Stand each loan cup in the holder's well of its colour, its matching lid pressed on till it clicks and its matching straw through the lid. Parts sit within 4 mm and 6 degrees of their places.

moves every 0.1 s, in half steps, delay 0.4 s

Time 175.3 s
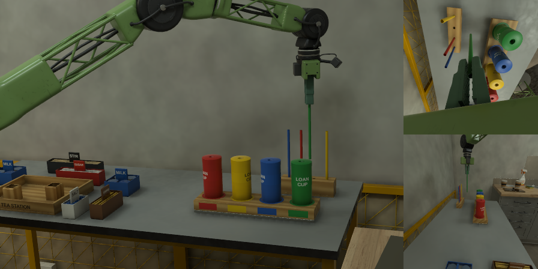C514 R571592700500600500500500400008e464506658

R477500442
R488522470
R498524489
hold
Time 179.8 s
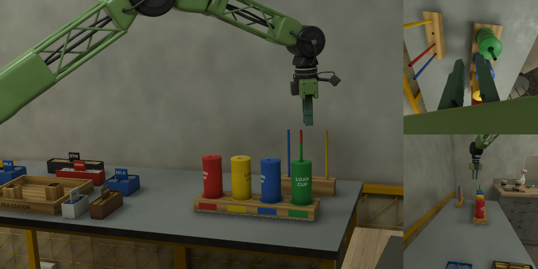C514 R573606691504600500499500400021e467510656

R540532558
R525532537
R513520518
hold
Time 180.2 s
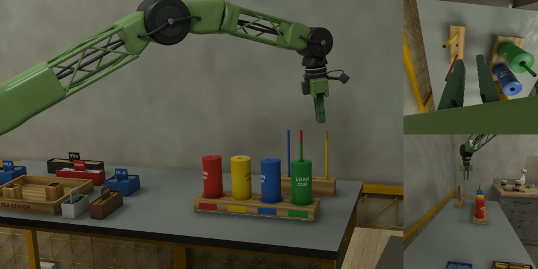C514 R585611709510599500499500400021e474531668

R500500500
hold
R500504500
R500514500
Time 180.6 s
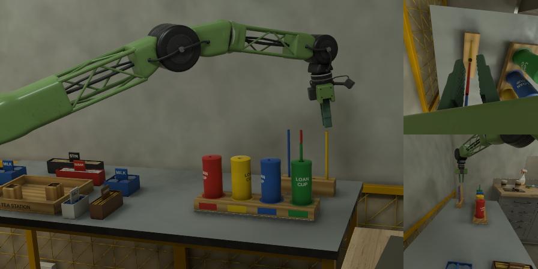C514 R589616716512599500499500400021e476542671

R500528500
R500540500
R500546500
R500540500
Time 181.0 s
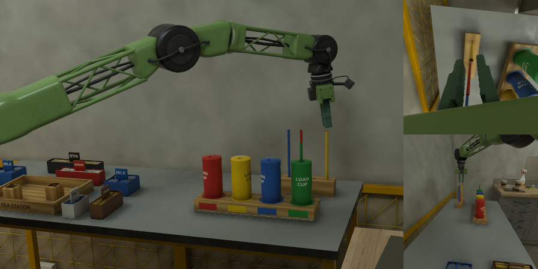C514 R589616716512599500499500400021e476542671

R500528500
R500514500
hold
hold
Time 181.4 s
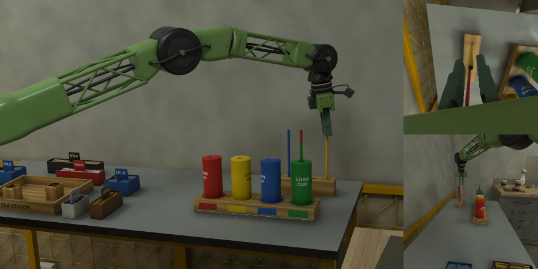C514 R589625716512599500499500400021e477544671

R500502500500500500487
hold
hold
hold
hold
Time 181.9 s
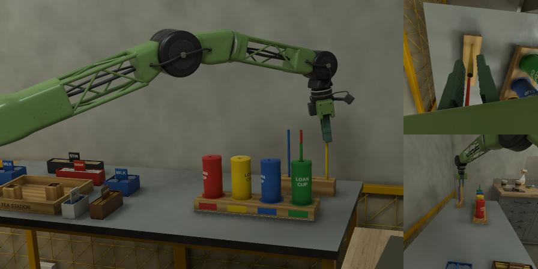C514 R589627716512599500499500400021e477545671

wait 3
R500480500
R500454500
R498426499
R494412498
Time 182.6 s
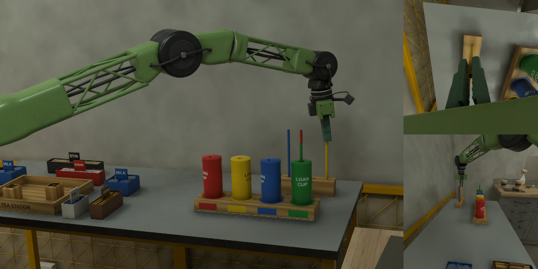C514 R589628716512599500499500400007e477545671

R476418491
R453434483
R438444477
R429450473
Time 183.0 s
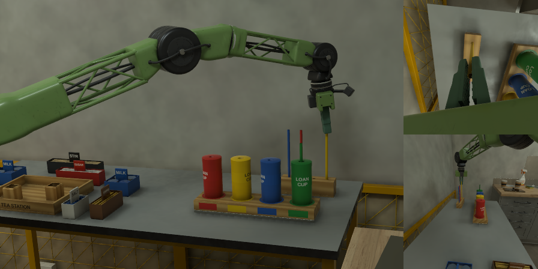C514 R589617716512599500499500400007e476540671

R421454471
R414454468
R410456466
R409458468
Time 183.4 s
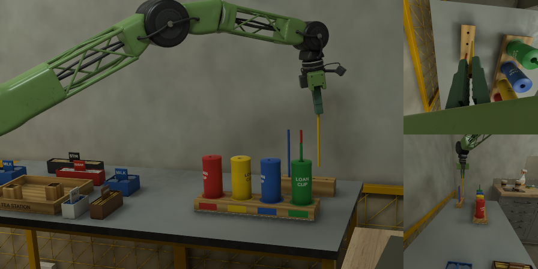C514 R579603712512599500499500400007e465514667

R409456468
R410456466
R410458466
R410462466
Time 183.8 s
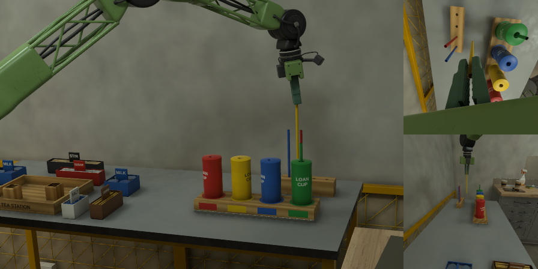C514 R560594705512599500499500400007e451490661

R407468468
R408480466
R421496471
R447518482
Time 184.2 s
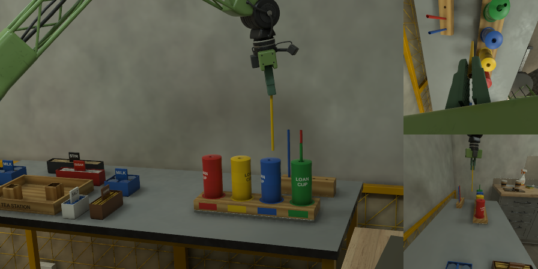C514 R541585698512599500499500400007e435471655

R473528492
R493520497
hold
hold
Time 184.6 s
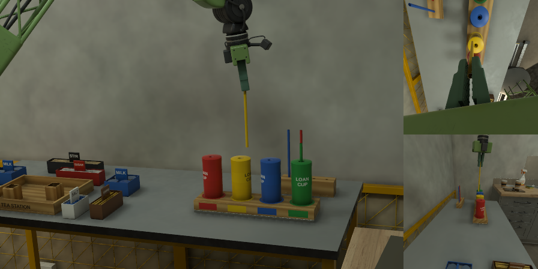C514 R523582692513599500499500400007e424461650

hold
hold
R499508502
R501518503
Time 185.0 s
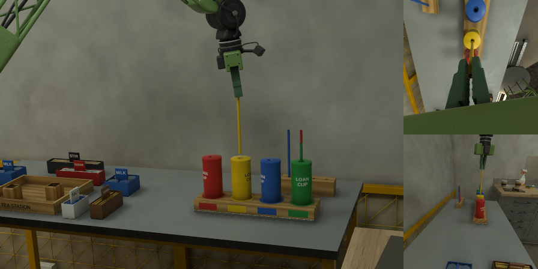C514 R521585691512599500499500400007e424461650

R501524503
R502524501
R500530500
R500540500
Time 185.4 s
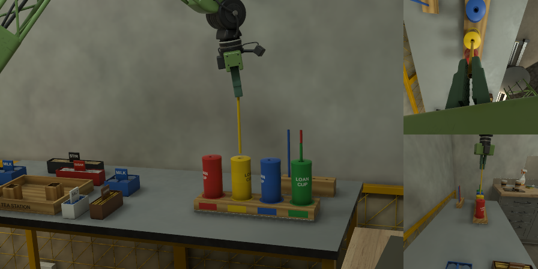C514 R521586691512599500499500400007e425462651

R500556500
R500572500
R502586501
R500590500
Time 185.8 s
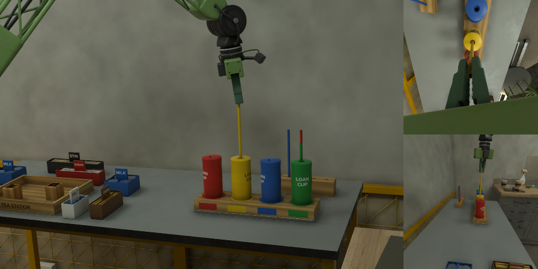C514 R521592691512599500499500400007e428464652

R498590499
R500582500
R500562500
R500536500
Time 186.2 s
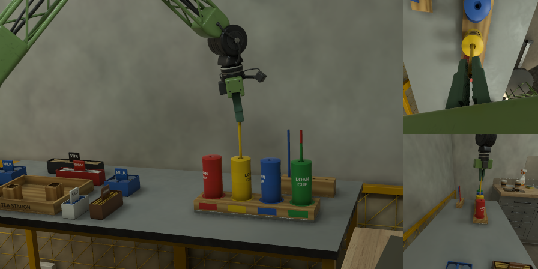C514 R521611691512599500499500400007e435471656

R500518500
R500510500
hold
hold
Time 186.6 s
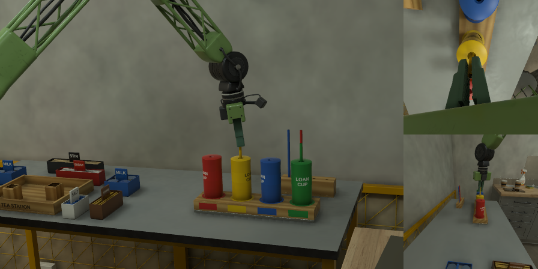C514 R521624691512599500499500400007e441478658

R500502500500500500513
hold
hold
hold
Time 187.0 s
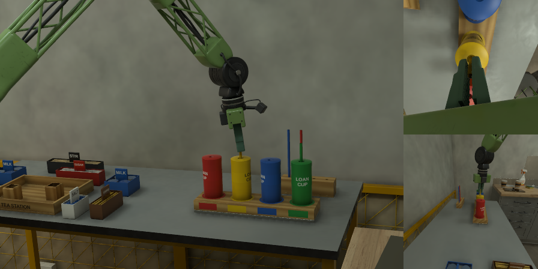C514 R521626691512599500499500400007e441479658

R500498500
hold
hold
hold
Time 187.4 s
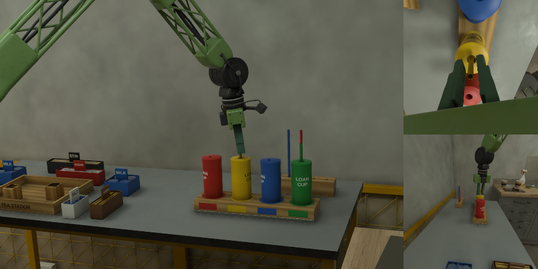C514 R521626691512599500499500400020e442479659

hold
R500480500
R502458501
R503430503
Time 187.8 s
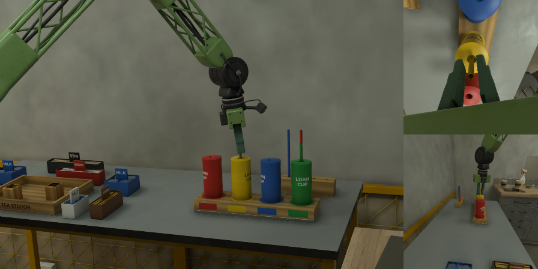C514 R521626691512599500499500400020e441479658

R511418511
R530428528499500502500
R553448547500500504500
R569474562500500506500
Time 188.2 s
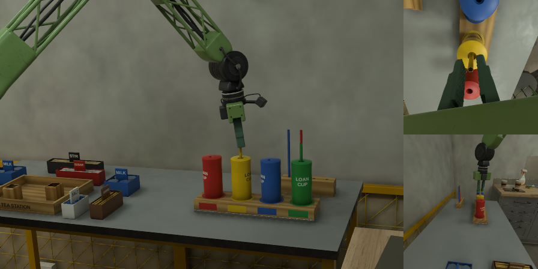C514 R522617692512599500499500400020e438475657

R574488566499500508500
R573498568500500506500
R576508567502500507500
R574512566502500507500
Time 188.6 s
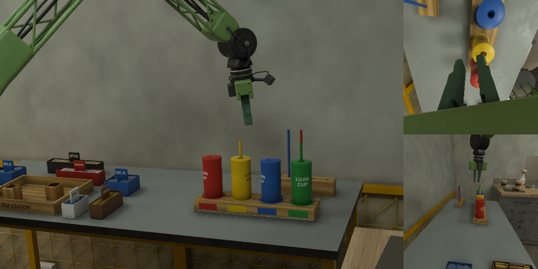C514 R531605700509600500499500400020e439477660

R574520566500500506500
R569532562500498504500
R560540552501498503500
R541546534501500503500
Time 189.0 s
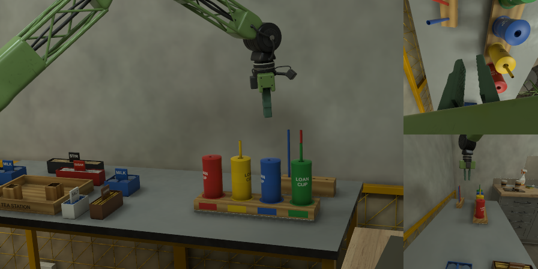C514 R549606717502600500499500400020e451494668

R521542518
R508524507
R501508503501500498500
R500500500
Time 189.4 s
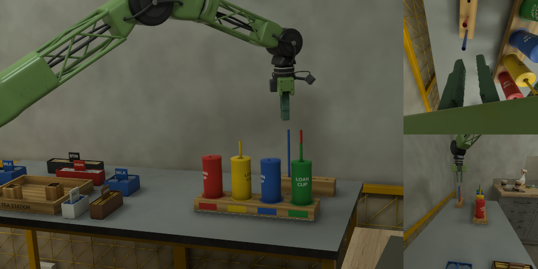C514 R559613726499600500499500400020e461515676

hold
hold
hold
R500512500
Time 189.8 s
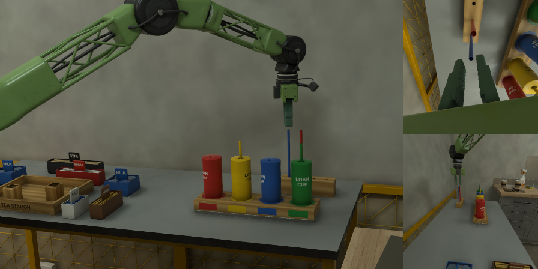C514 R560616727500600500499500400020e462517676

R500528500
R500542500
R500544500
R500538500
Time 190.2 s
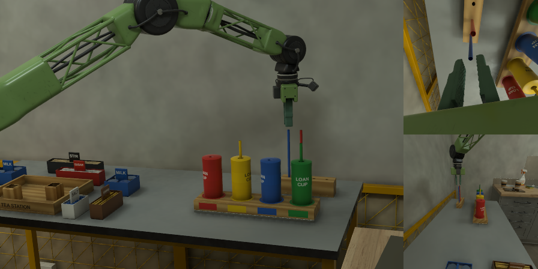C514 R560617727500600500499500400020e463517676

R500530500
R500514500
R500504500
R500500500500500500488
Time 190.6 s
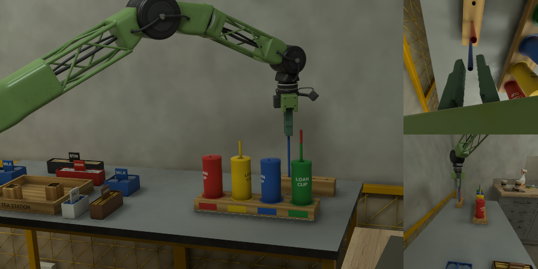C514 R560626727500600500499500400020e464521677

hold
hold
hold
hold
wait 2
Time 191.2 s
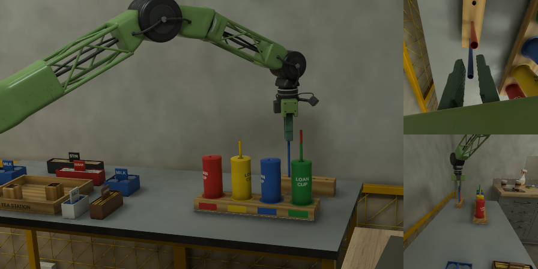C514 R560628727500600500499500400020e465522677

hold
R500480500
R500454500
R501424498
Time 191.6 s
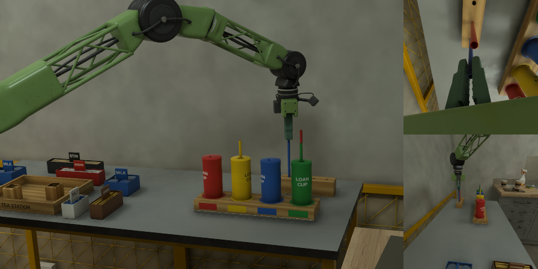C514 R560628727500600500499500400008e465522677

R498412495
R488410474500494500500
R478414451500490500500
R472424432500484500500
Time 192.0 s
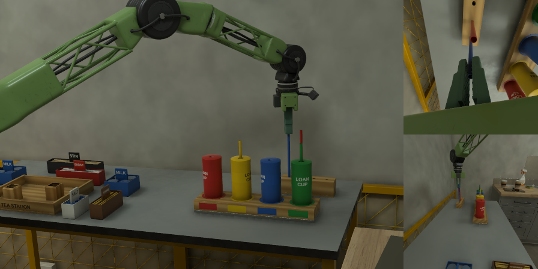C514 R560619727500600500499500400008e463518676

R468434426500480500500
R465438421499480502500
R464440418499480502500
R464444420500478500500
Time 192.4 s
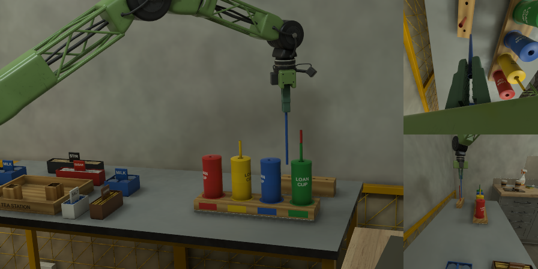C514 R556601717500600500507500400008e457503669

R464446418500478500500
R463454416499482502500
R466472419497484501500
R475502442
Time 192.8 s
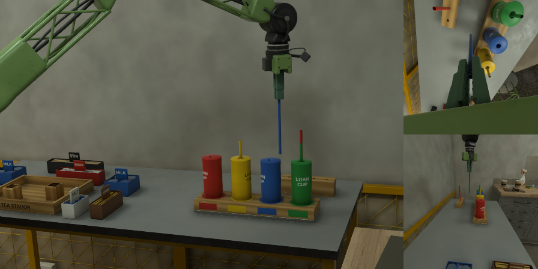C514 R549588700500600501522501402008e448486658

R484522468500496500500
R495524490
hold
R500500500
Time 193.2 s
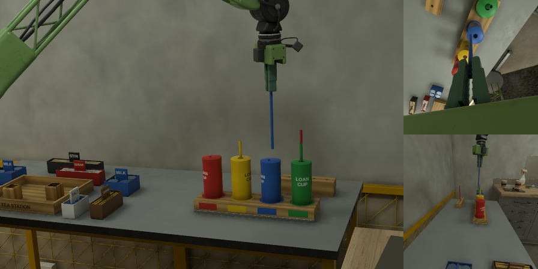C514 R542582684500600500533500406008e441474648

hold
R500500500
hold
hold
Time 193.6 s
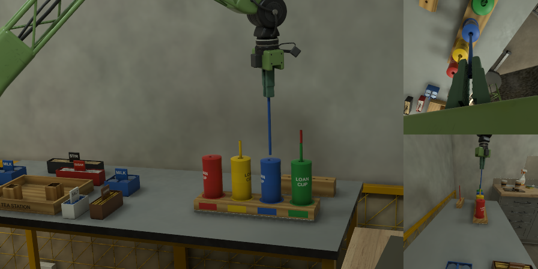C514 R541585683500600500534500406008e442474647

hold
R499498502
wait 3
R503510499
R503518499
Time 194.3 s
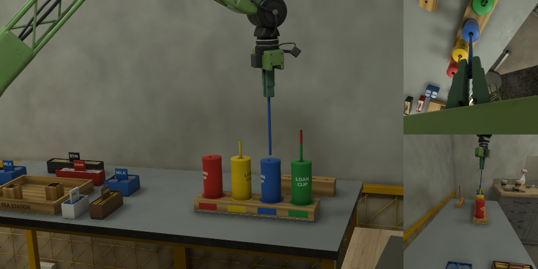C514 R541585683500600500534500406008e441474647

R502524501
R500526500
R500532500
R500540500
R500556500
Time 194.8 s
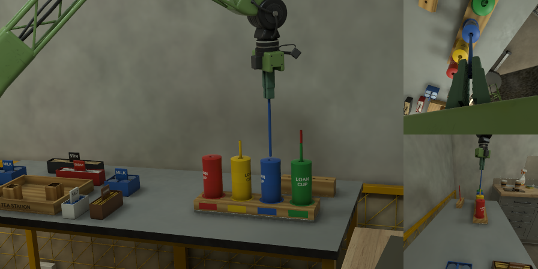C514 R542587683500600500534500406008e443476648

R498572499
R500584500
R500590500
R502590501
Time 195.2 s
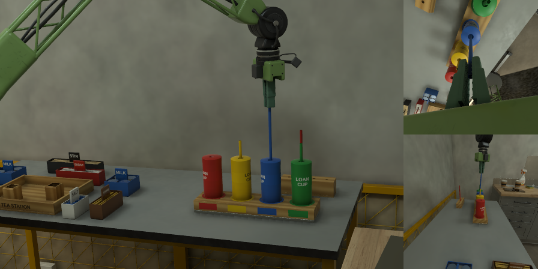C514 R541595683500600500534500406008e445479649

R500584500
R500562500
R500536500
R500518500
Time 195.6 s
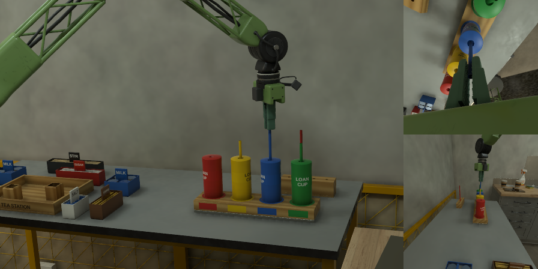C514 R541613683500600500534500406008e452486651

R498510499
hold
hold
hold
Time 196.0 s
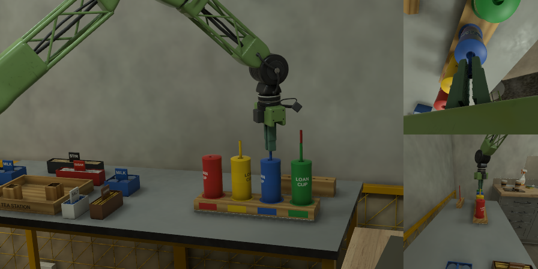C514 R541625683500600500534500406008e455491652

R500502500500500500513
hold
hold
hold
hold
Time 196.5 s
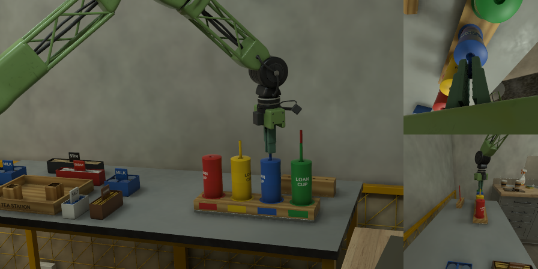C514 R541626683500600500534500406008e455491652

hold
hold
hold
hold
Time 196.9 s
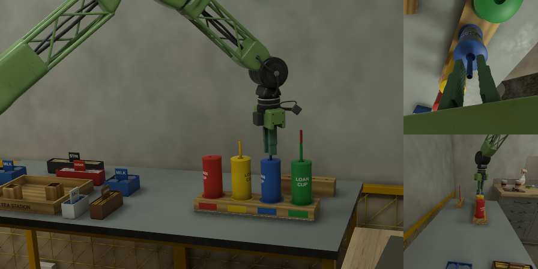C514 R541626683500600500534500406021e455491652

hold
R500478500
R502454501
R504426506
R513416518
R531432543
R550460568
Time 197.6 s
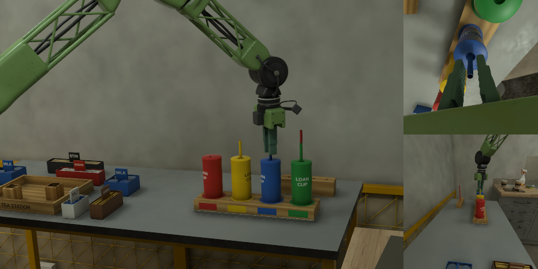C514 R541623683500600500534500406021e454489651

R560490584
R562506587
R562516587500500500500
R562522585
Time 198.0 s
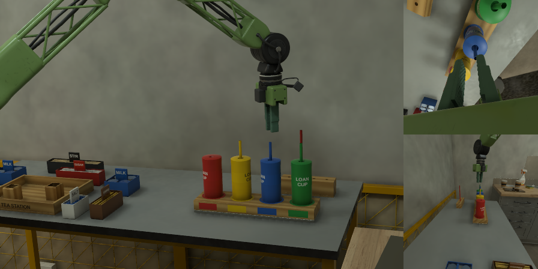C514 R546607689501600501534500406021e452489655

R558526584
R554530578
R542534558
R527534538
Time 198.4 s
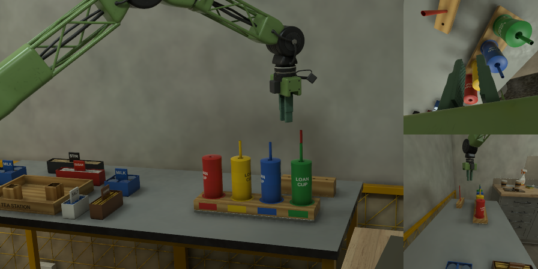C514 R559608708500600500533500406021e461507666

R512520515
hold
hold
hold
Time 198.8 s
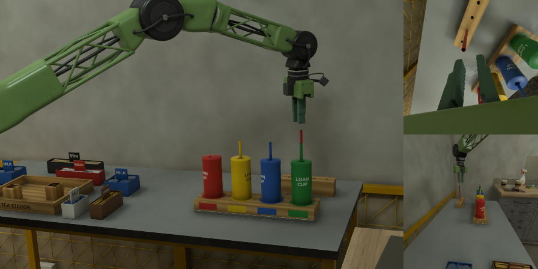C514 R569615722500600500533500406021e468525674

R502514501
R500528500
R500542500
R500544500
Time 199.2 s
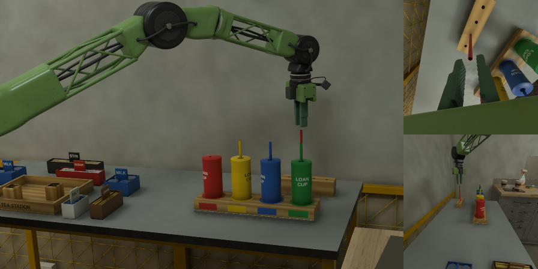C514 R570616723500600500533500406021e468526674

R500538500
R500528500
R500514500
hold
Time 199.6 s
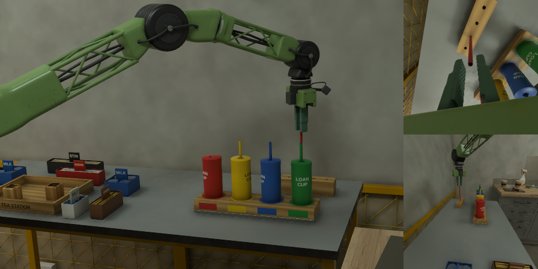C514 R570623723500600500533500406021e469529675

hold
R500498500500500500487
R500500500
hold
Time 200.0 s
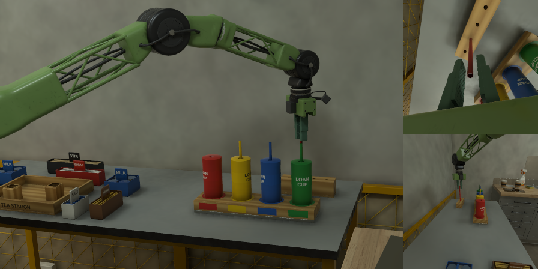C514 R570628723500600500533500406021e470531675

hold
hold
hold
hold
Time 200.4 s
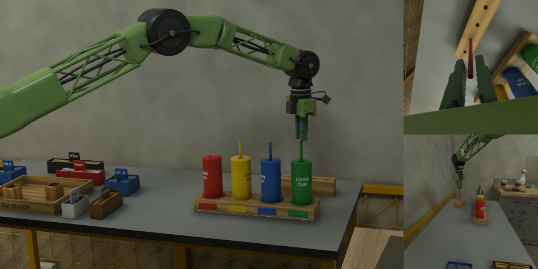C514 R570628723500600500533500406008e470531675

hold
R500480500
R500454500
R498424499
R493410497
R466412487
R437424479
